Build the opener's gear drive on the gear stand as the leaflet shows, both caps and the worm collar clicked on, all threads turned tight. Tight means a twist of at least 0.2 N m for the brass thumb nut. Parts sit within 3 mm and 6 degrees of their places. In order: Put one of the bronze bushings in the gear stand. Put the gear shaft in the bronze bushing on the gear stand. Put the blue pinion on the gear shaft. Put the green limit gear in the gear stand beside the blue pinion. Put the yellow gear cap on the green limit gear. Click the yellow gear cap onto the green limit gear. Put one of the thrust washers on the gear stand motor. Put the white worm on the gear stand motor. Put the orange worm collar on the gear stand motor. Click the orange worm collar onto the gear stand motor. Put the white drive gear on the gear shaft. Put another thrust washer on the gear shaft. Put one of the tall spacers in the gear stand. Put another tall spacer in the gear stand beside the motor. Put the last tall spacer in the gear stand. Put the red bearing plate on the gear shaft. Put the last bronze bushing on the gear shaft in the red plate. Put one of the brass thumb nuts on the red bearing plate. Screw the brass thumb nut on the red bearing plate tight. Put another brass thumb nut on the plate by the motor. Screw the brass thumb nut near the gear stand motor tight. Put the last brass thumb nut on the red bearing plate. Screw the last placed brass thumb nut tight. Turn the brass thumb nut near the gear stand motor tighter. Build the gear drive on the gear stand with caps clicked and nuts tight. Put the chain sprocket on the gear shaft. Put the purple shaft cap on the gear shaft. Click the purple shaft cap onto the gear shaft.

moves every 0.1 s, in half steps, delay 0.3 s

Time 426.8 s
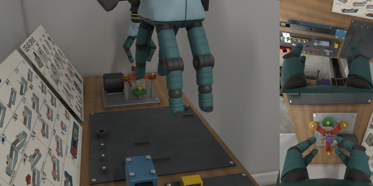C523 R500567495499600500401499483049t519467631i519532631m481533631r481468631e555466525 L508534334500600500470500595112t519566631i519434631m481434631r481566631e573490295

R564464469
R546476479
R527486487
hold
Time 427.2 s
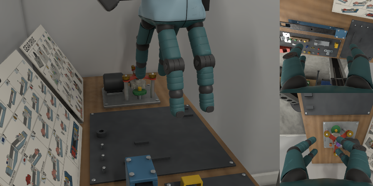C523 R513559488499600500401499483049t519467631i519533631m481533631r481467631e560455524 L508534334500600500470500595112t519566631i519434631m481434631r481566631e573490295

hold
hold
R504498499
hold
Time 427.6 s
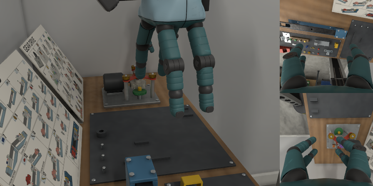C523 R516558486499600500401499483049t519467631i519533631m481533631r481467631e562453524 L508534334500600500470500595112t519566631i519434631m481434631r481566631e573490295

hold
hold
hold
hold
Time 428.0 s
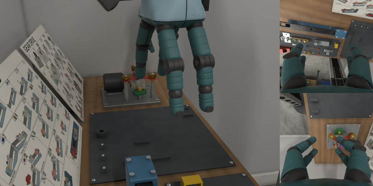C523 R516558486500600500401500483049t519467631i519533631m481533631r481467631e562453524 L508534334500600500470500595112t519566631i519434631m481434631r481566631e573490295

hold
hold
hold
hold
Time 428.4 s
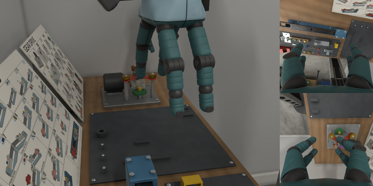C523 R516558486500600500401500483049t519467631i519533631m481533631r481467631e562453524 L508534334500600500470500595112t519566631i519434631m481434631r481566631e573490295

done
